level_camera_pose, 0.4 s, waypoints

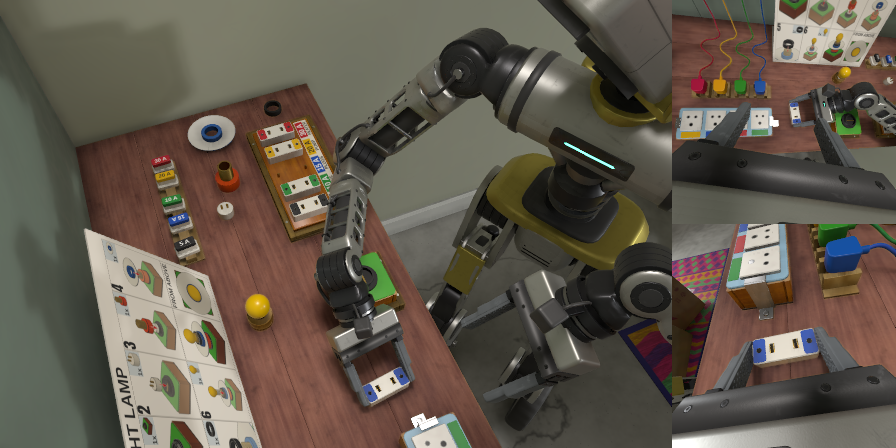R 82 939 303, 37 62 -69, -88 0 -47, 76. L 180 672 251, -65 75 -11, -16 0 99, 83. Base. Camera 966, 0 83 55, 100 0 0
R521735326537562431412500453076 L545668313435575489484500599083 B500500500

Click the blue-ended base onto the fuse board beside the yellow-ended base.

R520717328537562431412500453066
